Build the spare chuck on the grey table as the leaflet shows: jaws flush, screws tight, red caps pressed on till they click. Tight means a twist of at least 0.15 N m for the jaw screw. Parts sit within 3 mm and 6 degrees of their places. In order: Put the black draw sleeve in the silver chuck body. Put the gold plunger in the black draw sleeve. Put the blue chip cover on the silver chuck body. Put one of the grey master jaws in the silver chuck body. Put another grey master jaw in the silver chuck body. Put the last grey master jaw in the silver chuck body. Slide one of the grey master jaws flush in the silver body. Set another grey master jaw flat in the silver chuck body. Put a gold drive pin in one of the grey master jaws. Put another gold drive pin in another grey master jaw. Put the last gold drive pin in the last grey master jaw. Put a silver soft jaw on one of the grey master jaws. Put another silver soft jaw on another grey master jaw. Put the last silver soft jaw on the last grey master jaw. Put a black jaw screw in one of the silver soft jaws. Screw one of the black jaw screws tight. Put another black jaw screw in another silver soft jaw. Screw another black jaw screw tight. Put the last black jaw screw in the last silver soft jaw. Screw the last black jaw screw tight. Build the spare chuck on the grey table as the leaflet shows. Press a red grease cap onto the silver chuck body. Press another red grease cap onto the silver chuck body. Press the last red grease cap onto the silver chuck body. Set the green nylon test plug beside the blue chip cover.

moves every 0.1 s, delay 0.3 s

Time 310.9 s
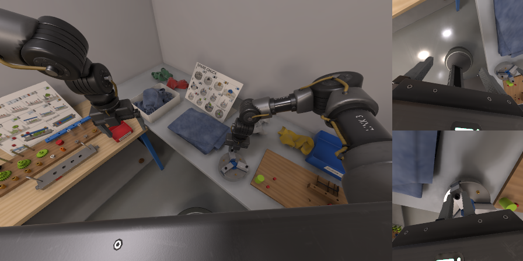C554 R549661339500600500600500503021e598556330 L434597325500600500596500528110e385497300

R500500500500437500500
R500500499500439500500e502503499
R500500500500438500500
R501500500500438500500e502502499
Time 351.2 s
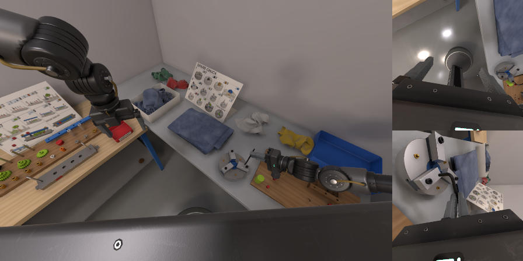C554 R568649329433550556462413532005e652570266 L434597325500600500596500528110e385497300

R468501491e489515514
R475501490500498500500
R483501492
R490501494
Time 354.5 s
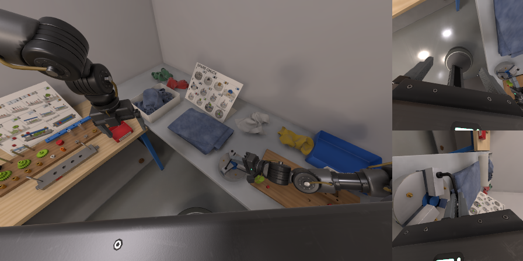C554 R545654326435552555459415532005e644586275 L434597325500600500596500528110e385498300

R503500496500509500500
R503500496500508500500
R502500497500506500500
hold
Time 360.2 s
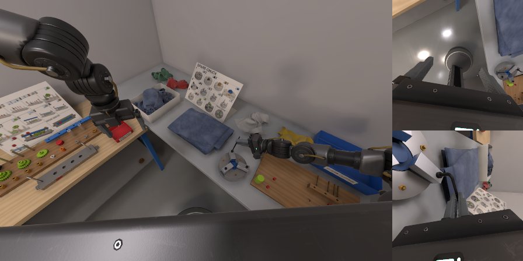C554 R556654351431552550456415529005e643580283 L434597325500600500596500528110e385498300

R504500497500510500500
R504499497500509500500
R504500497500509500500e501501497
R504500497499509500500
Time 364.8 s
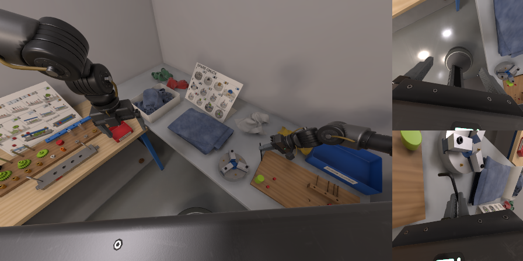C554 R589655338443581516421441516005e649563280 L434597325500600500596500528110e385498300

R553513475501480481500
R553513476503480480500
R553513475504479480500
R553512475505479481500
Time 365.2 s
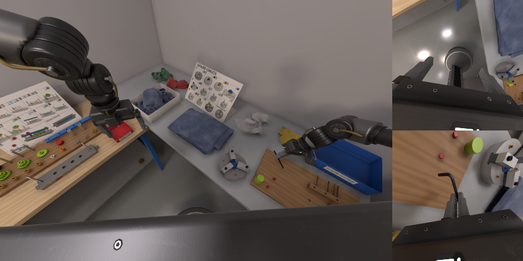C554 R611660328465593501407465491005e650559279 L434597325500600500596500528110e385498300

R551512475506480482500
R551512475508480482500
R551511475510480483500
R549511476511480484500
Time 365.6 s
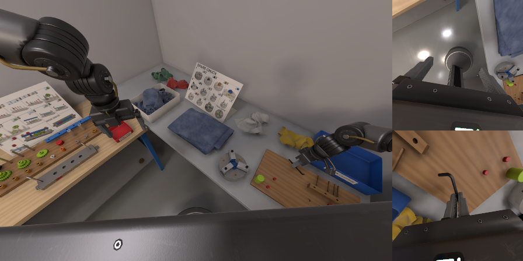C554 R632665318490600501408491463005e653557273 L434597325500600500596500528110e385498300

R548511475512480485500
R544510477512481487500
R540509479512483489500
R533509482511486491500
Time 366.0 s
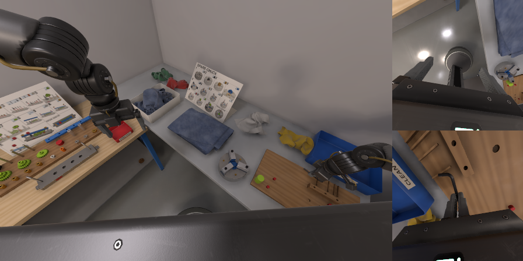C554 R653670308512598515423518439005e656555260 L434597325500600500596500528110e385498300

R525509486509489493500
R517508491506493495500
R510508494504495497500
R504508497
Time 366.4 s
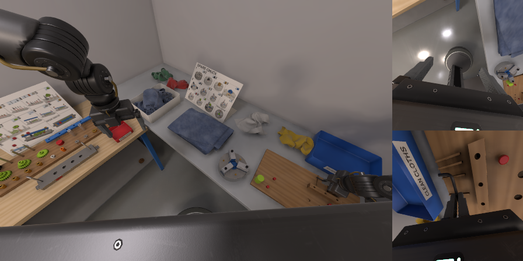C554 R669675300521592534444540427005e658553250 L434597325500600500596500528110e385498300

R500508499
hold
R500501500
hold
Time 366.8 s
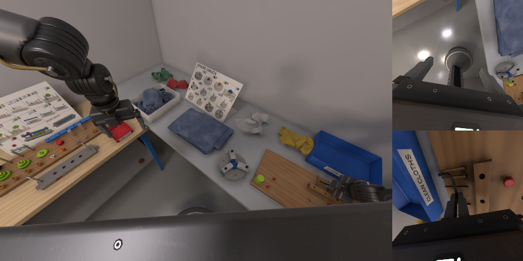C554 R672678298522590539449544426005e658554251 L434597325500600500596500528110e385498300

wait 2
R500501500
R500503500501500501500
R499505500501499502500
R499505500
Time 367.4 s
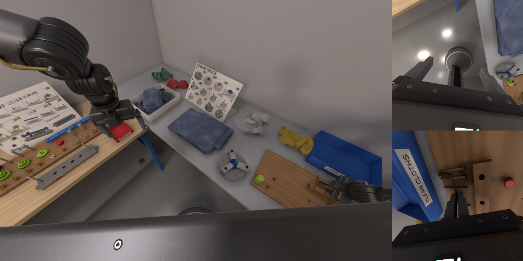C554 R672678298522590539448544426005e658555252 L434597325500600500596500528110e385498300

R500504499500499501500
hold
hold
R500500500
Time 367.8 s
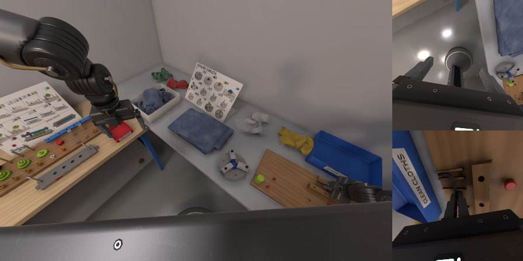C554 R672680298519590540448544426005e657557253 L434597325500600500596500528110e385498300

hold
R500500500500500500510
R500500500500500500508
R500499499
R499495498
R498491496
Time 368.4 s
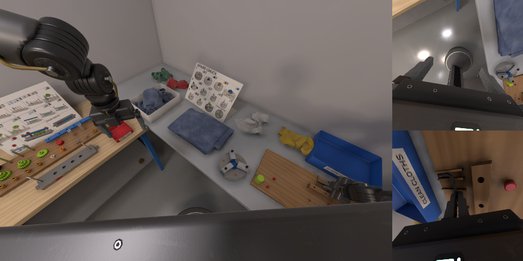C554 R672681298519590540448544426005e657557253 L434597325500600500596500528110e385498300

R497488495
R497490496
R499494498
hold
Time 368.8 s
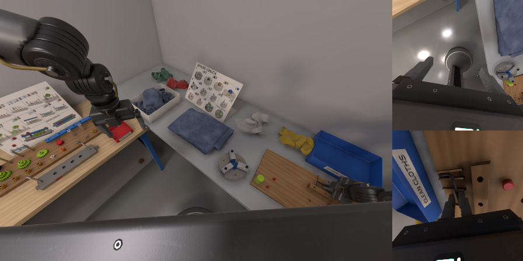C554 R672679297519590540448543426013e658555251 L434597325500600500596500528110e385498300

R500500500
hold
R500497499
R500490499
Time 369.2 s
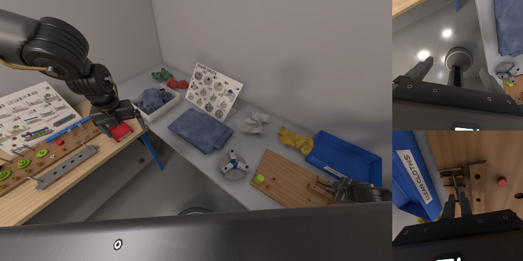C554 R671676296519590540448544426013e658553249 L434597325500600500596500528110e385498300

R498486500
R494486501499500501500
R488488502498500501503
R481490504497501502500
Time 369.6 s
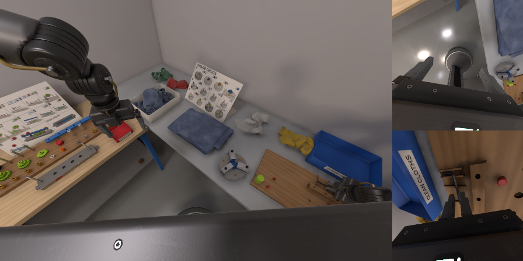C554 R671674296519590540448543426013e658552248 L434597325500600500596500528110e385498300

R473492505495502502500
R464495507493502503500
R456497508492502504506
R452499509491503505500
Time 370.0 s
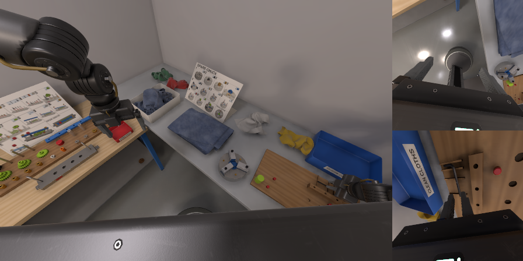C554 R666669297518591537447541425016e658548244 L434597325500600500596500528110e385498300

R450500509490503505503
R449501510490503505500
R448502510490503505504
R448503509491503506500
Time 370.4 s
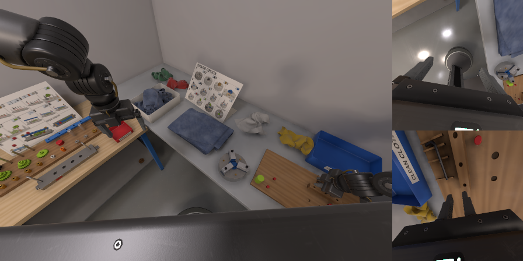C554 R650668300514595527443530424022e658550248 L434597325500600500596500528110e385498300

R450504508491503506500e489517541
R453505508491503505500
R459505508492503504500
R467506505494502503500
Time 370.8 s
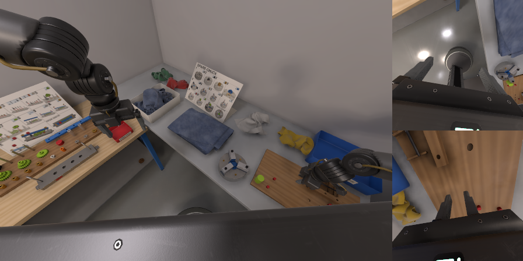C554 R628668303508599513438515423029e656557261 L434597325500600500596500528110e385498300

R476505504496501503500
R485506502497501502500
R492506501
R496506500
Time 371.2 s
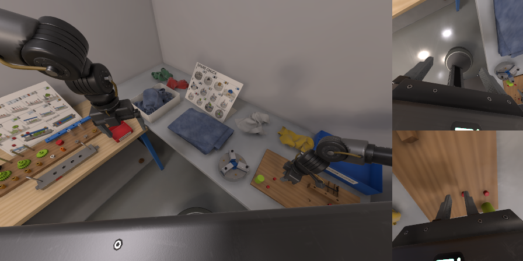C554 R611670306502600503434503425029e651563276 L434597325500600500596500528110e385497300

R499505500
hold
R500500500
hold
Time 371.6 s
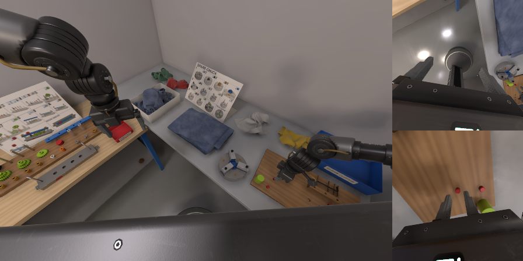C554 R607673307500600500434500425029e648566281 L434597325500600500596500528110e385498300

hold
hold
R500507500
R500514500
R500517500
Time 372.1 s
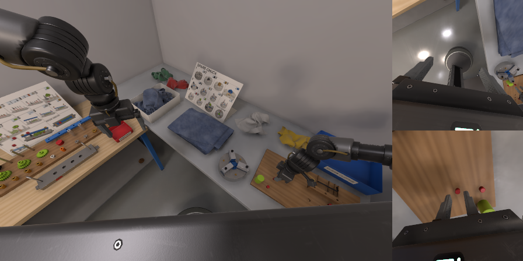C554 R607673307500600500434500425029e648566281 L434597325500600500596500528110e385498300

R500515500
R501508499
R500503499
hold
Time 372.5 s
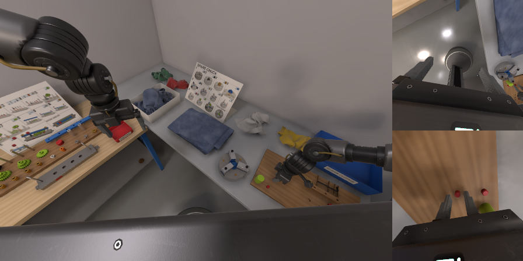C554 R607679307500600500434500425029e647569282 L434597325500600500596500528110e385497300

R500500500500500500471
hold
hold
hold
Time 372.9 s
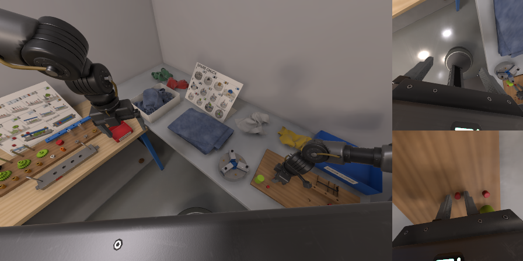C554 R607680307500600500434500425029e647570282 L434597325500600500596500528110e385498300

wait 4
R499497500
R499493500
R497490502
R494488505
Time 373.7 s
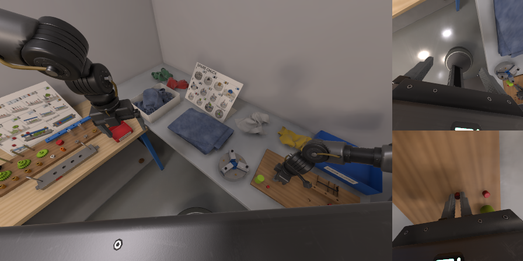C554 R607680307500600500434500425013e647570282 L434597325500600500596500528110e385497300

R489485511
R483483516e493494517
R476482521
R470481525
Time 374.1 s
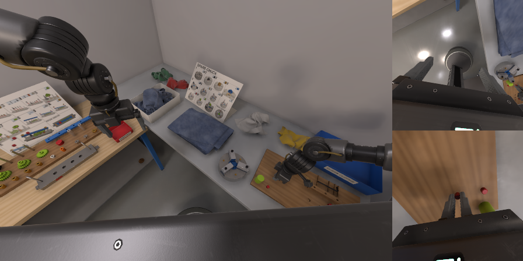C554 R605676308500600500434500425013e646568283 L434597325500600500596500528110e385498300

R464481526
R460481526
R457482524
R456484521
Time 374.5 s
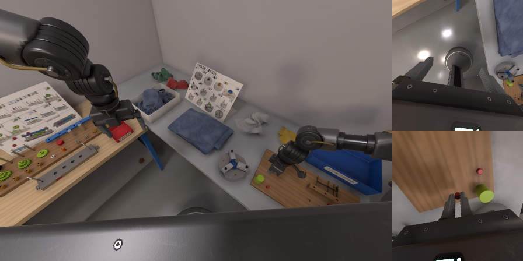C554 R597670316500600500434500425013e642567291 L434597325500600500596500528110e385498300

R458486518e469497534
R460488515e468492533
R466491510e471490528
R473495507e477494520
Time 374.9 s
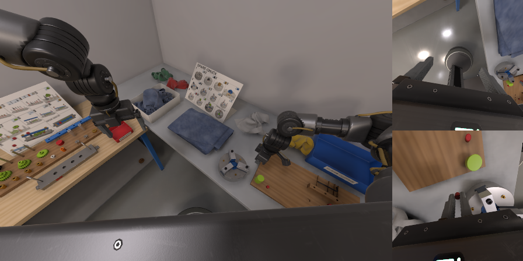C554 R580662326500600500434500425013e631568306 L434597325500600500596500528110e385498300

R482500504e485498512
R489506502
R496512501
R499516500
